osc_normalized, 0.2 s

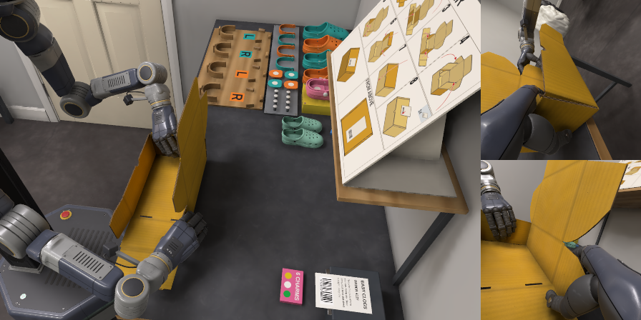R 574 -153 803, 0 68 -73, 54 61 58, 41, tips 22 28 123, 21 84 125, 4 84 125, -12 80 122, -28 84 110. L 489 106 809, 41 -6 -91, -4 100 -9, 8, tips 16 -33 124, 21 -54 124, 4 -57 124, -12 -57 121, -28 -58 110. Base. Camera 760 -646 1618, -6 68 -73, 99 12 2

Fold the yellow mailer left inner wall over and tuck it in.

[0.000, 0.000, 0.000, 0.000, 0.000, 0.000, 0.02, 0.001, 0.038, 0.003, 0.000, -0.018, 0.000, 0.000, -0.017, 0.000, 0.000, -0.023, 0.002, 0.000, -0.022, -0.001, -0.003, -0.001, 0.007, 0.004, 0.003, -0.001, 1.00, -0.005, 0.006, 0.002, 0.000, -0.007, 0.002, 0.000, 0.000, 0.000, 0.000, 0.000, 0.000, 0.000, 0.000, 0.000, 0.000, 0.000, 0.000]
